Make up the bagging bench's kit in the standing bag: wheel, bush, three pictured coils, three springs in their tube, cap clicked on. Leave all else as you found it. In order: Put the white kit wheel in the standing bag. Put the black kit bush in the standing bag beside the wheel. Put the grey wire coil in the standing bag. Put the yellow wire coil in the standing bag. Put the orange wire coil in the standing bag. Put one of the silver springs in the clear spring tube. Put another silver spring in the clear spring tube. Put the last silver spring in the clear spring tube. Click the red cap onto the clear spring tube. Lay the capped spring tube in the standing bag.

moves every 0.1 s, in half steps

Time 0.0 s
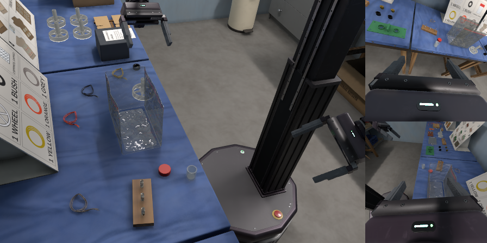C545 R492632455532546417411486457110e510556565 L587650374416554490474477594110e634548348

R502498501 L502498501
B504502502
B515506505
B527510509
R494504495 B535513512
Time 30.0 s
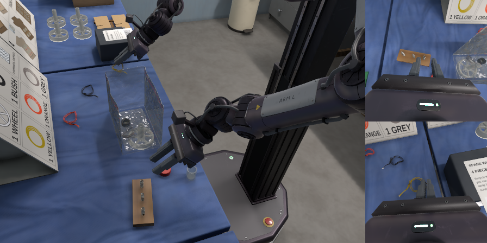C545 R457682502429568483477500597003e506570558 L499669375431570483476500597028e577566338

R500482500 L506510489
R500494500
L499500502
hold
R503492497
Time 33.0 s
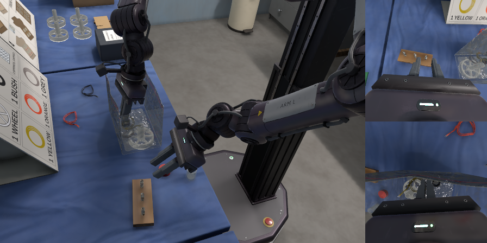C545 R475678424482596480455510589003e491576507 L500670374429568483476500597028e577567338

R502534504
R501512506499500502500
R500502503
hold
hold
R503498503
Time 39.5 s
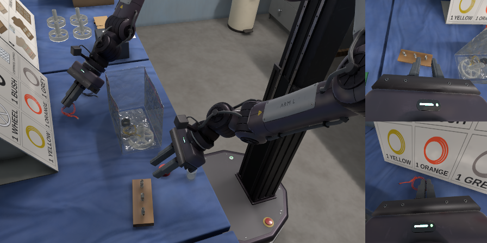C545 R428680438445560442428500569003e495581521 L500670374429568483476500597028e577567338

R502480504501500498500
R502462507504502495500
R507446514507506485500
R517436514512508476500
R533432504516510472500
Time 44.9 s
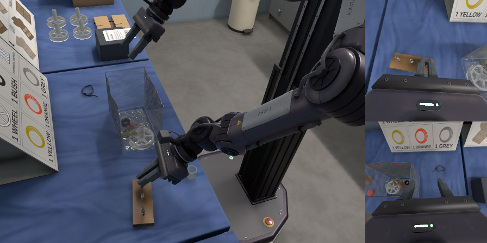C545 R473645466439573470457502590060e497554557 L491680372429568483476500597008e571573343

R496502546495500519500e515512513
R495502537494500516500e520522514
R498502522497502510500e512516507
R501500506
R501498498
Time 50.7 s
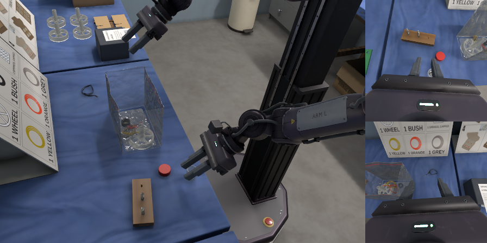C545 R472646474431565468458500591060e501558559 L518676376429568483476500597027e592574340

L444482423e495462481
L444480423e491464482
L448478431500498500500
L461482447
L475486464
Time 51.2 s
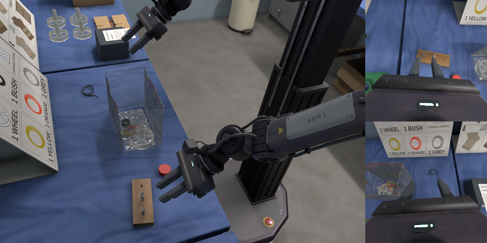C545 R472646474431565468458500591060e501558559 L504671356429568482476500597028e591565336

L488492483
hold
hold
hold
L492510501
L478524498
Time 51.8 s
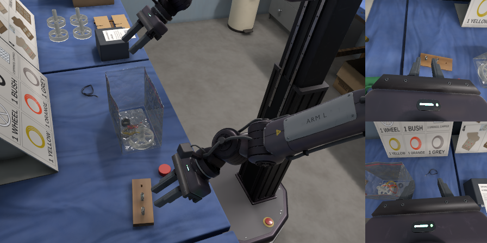C545 R472646474431565468458500591060e501558559 L502670354429568482476500597028e591565336

L470534496500502500500
L467538493500502500487
L474532494
L484520497
L494508501
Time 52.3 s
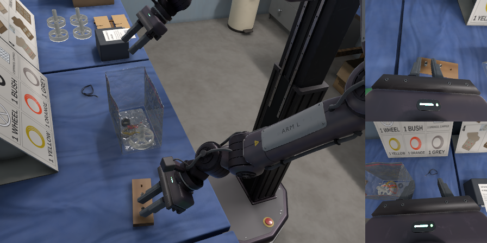C545 R472646474431565468458500591060e501558559 L494680352429568483477500597025e583572339

hold
hold
L503498500499500502485
hold
L502500501500500500500
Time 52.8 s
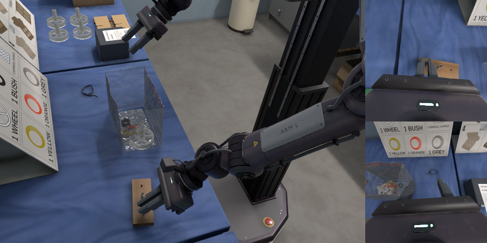C545 R472646474431565468458500591060e501558559 L493680352429568483476500597008e583572340

hold
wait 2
L502486501
L503474503
L514472511
L532476527
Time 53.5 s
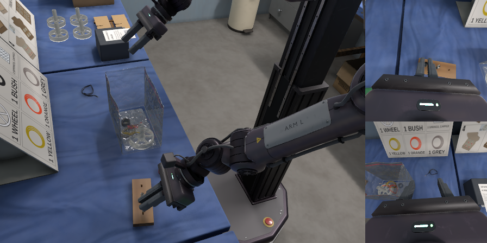C545 R472646474431565468458500591060e501558559 L495676353429568483477500597008e585570338

L557482544
L574486558
L583486566e523498498
L585482567
L583480569
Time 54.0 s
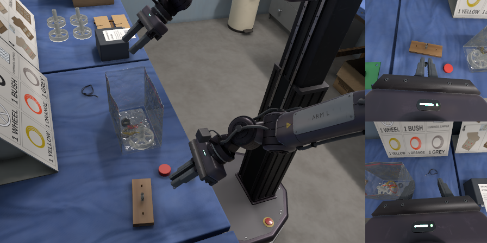C545 R472646474431565468458500591060e501558559 L514672369429568483476500597008e593568337

L582482568
L581482565
L577482564
L560486550
L542490534
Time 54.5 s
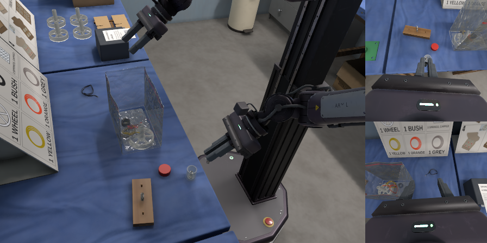C545 R472646474431565468458500591060e501558559 L534667385429568483476500597008e598574340

L520496517
L506500505
L502500501
hold
L500500500
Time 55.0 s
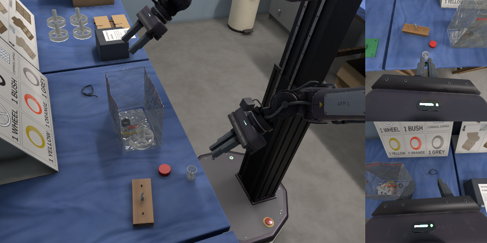C545 R472646474431565468458500591060e501558559 L537667387429568483476500597008e599575341

L487504497e486498499
L468508495
L448512491
L441516487
L455520491
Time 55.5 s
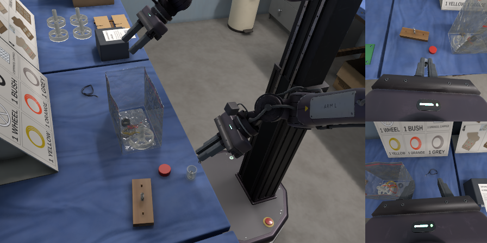C545 R472646474431565468458500591060e501558559 L526670385429568483476500597008e594575341

L477522497
L494518498
L502514501
L502510504
L502508504
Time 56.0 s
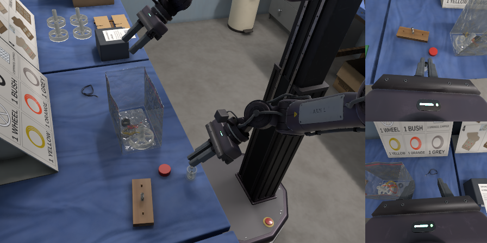C545 R472646474431565468458500591060e501558559 L523674385429568483476500597008e592578342

L503504505
L502502507
L503502505
L502506501
L500512497
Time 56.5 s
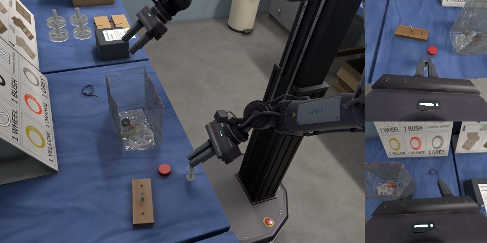C545 R472646474431565468458500591060e501558559 L523676386429568483476500597008e591579343

L495516496
L495514496
L495510496500500500512
hold
hold
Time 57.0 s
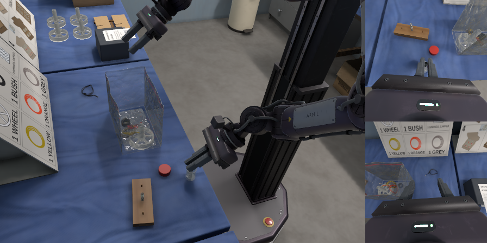C545 R472646474431565468458500591060e501558559 L522679385429568483476500597008e590580344

hold
hold
hold
hold
hold
L500492497500500500508
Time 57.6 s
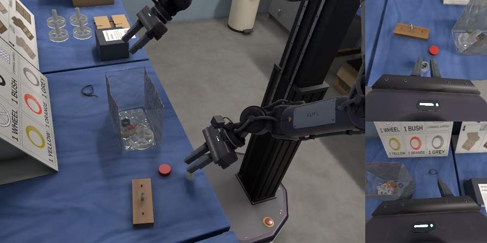C545 R472646474431565468458500591060e501558559 L522679385429568483476500597020e590580344

L494484492
L479480478
L464480462
L450482451
L441482443e490466481
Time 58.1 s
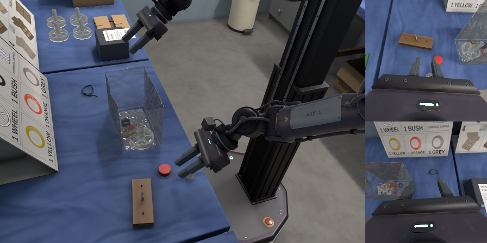C545 R472646474431565468458500591060e501558559 L514675377429568483476500597028e590574340

L443480443
L448478447
L462482461
L476488475
L490494490
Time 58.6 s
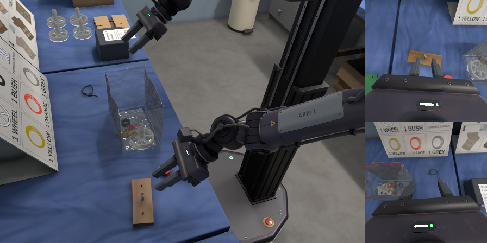C545 R472646474431565468458500591060e501558559 L501670364429568483476500597028e589568337

hold
hold
hold
L491510498
L480524496
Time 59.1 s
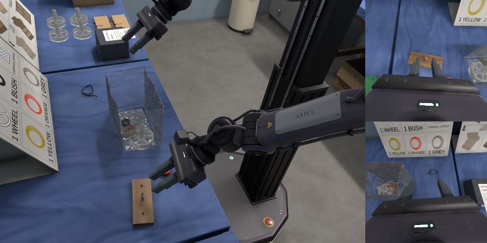C545 R472646474431565468458500591060e501558559 L499672363429568483476500597028e588569337

L473534496
L468538495498498499487
L473532496
L484522497500500500500
L496508499
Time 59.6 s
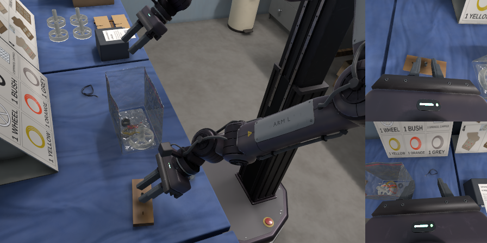C545 R472646474431565468458500591060e501558559 L492680362429568482476500597019e582575341

L500500500
hold
L502498501500500500485
hold
hold
hold
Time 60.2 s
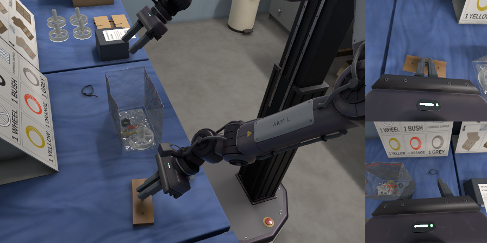C545 R472646474431565468458500591060e501558559 L492680362429568482476500597008e581575342

L503500500
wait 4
L502488501
L504476501
L515470507
L530474517
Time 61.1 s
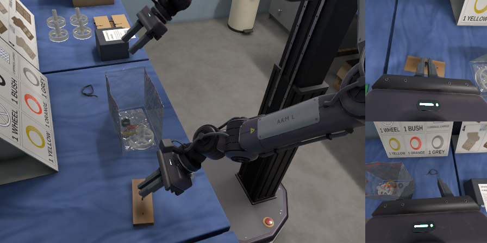C545 R472646474431565468458500591060e501558559 L493676363429569482476500597008e584573340

L553482531
L574486543e524492493
L586484550
L586480550
L589480550
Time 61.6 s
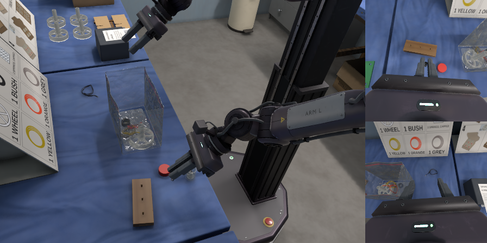C545 R472646474431565468458500591060e501558559 L513672374429569482476500597008e591571338

L587480549
L584480549
L578482547
L563486537
L542492524e502512507
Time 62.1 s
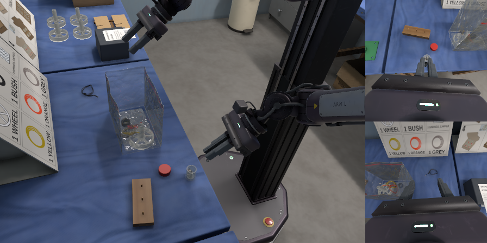C545 R472646474431565468458500591060e501558559 L534667386429569482476500597008e598574340

L520496514
L505498504
hold
hold
L487504497
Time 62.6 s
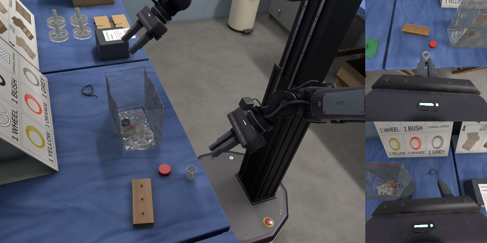C545 R472646474431565468458500591060e501558559 L537666387429568482476500597008e598575341

L468508495
L451514490
L442518486
L455522489
L477524497
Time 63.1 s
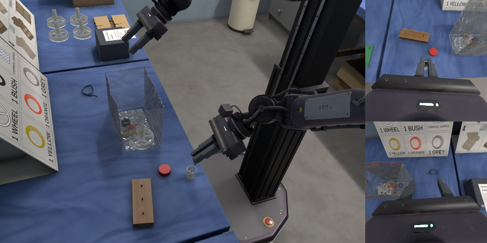C545 R472646474431565468458500591060e501558559 L525670385429568482476500597008e593576341

L494518501
L503514503
L506510502
L504508501
L507504504
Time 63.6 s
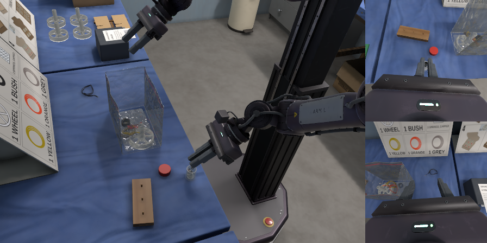C545 R472646474431565468458500591060e501558559 L524675385429568482476500597008e592578342

L509502505
L507502504
L503506503
L502512501
L502516501
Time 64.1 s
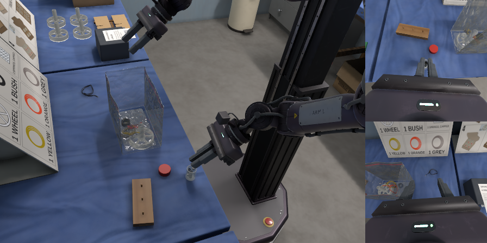C545 R472646474431565468458500591060e501558559 L525676385429568482476500597008e592579343

L502514501
L501508498500500500512
hold
hold
hold
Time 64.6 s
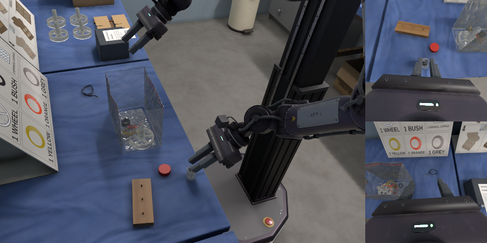C545 R472646474431565468458500591060e501558559 L525679385429568482476500597019e591580344

hold
hold
L497490503500498500540
L489482507501496498540
L467484514503492497529
L450492523502488494500e464514512
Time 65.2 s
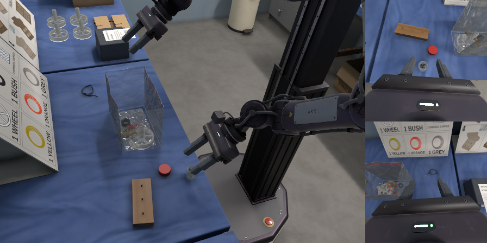C545 R472646474431565468458500591060e501558559 L521677386431569481473500596060e590580344

L452502523502486494500
L466506516501490496500
L485504509
L497500503500498500500
hold
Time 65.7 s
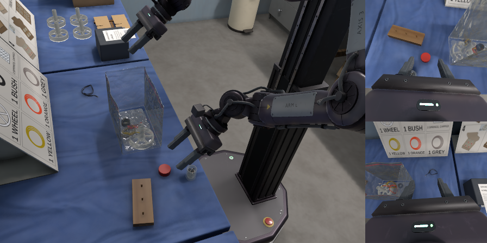C545 R472646474431565468458500591060e501558559 L513677390435572476465500594062e584584347

L504500501500500500500
hold
hold
hold
hold
L493510496
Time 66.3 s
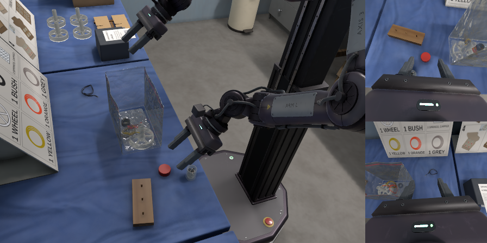C545 R472646474431565468458500591060e501558559 L513678390435572476465500594062e584584347

L482524493
L474536491
L472540487500500500479
L476532491
L487522494
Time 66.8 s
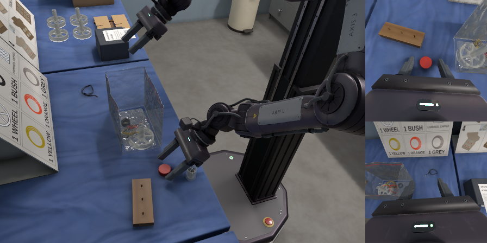C545 R472646474431565468458500591060e501558559 L506687388435572476465500594062e581587351

L494510498
hold
hold
L503498500500500500460
hold
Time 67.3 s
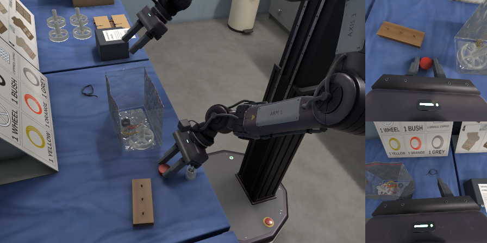C545 R472646474431565468458500591060e501558559 L505688387435572476466500594034e581588351

hold
hold
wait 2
L504484501
L513470500
L533456501
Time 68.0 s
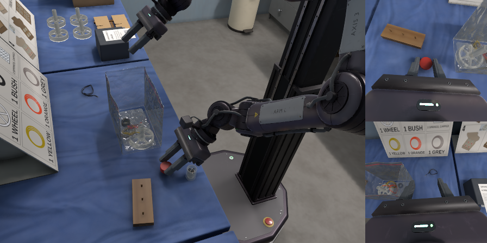C545 R472646474431565468458500591060e501558559 L506685387435572476465500594034e582586350

L554444503
L573442503
L583448503
L587460504
L584468505
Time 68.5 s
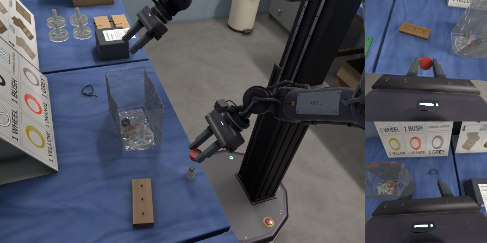C545 R472646474431565468458500591060e501558559 L528670388435572476466500594034e591579343

L567480504
L546488501e510496498
L523494501
hold
hold
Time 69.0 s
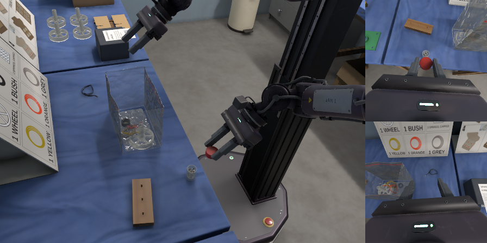C545 R472646474431565468458500591060e501558559 L536668389435572476466500594034e594578343

hold
L494504498502500494500
L484510494503500490500
L469516490506500484500
L457522486509500479500
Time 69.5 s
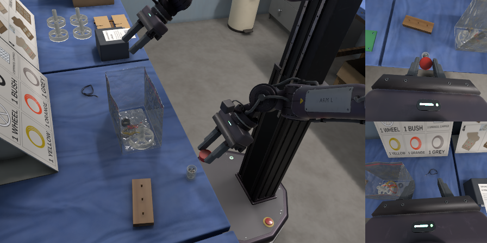C545 R472646474431565468458500591060e501558559 L530671387442578478465500594034e593575341

L456522484509500476500
L462520484508500478500
L475522487507500482500
L489524494505500488500
L497520500
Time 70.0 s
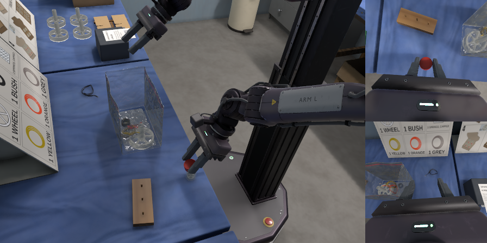C545 R472646474431565468458500591060e501558559 L522678383455587483465500594034e591572339

L502516501
L506510502
L509504505
L509500505
L507500504
